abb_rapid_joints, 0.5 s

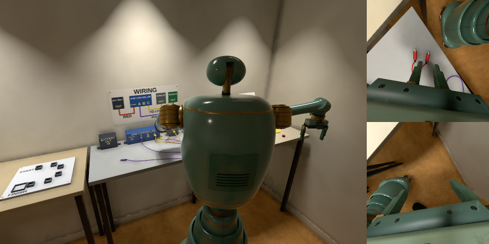R joints 79 10 79 101 55 138 22, 314 -597 122, 0 0 -100, 0 -100 0, 110. L joints 67 20 -70 116 120 -141 26, 381 49 71, 0 1 -100, -90 44 0, 28. Torso joints 291. Base. Camera -709 174 646, 93 1 -38, 1 -100 0
T_ROB_R: MoveAbsJ [79.2,9.8,78.6,101.1,55.2,137.6,21.6], vmax, fine, tool0;
T_ROB_R: g_MoveTo 110.0;
T_ROB_L: MoveAbsJ [67.0,19.9,-70.1,116.5,119.8,-141.2,25.5], vmax, fine, tool0;
T_ROB_L: g_MoveTo 27.9;
Set_torso [290.9];
Set_base [0.0,0.0,0.0];

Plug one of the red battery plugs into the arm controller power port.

T_ROB_L: MoveAbsJ [61.3,20.1,-70.5,114.0,110.0,-137.1,18.5], vmax, fine, tool0;
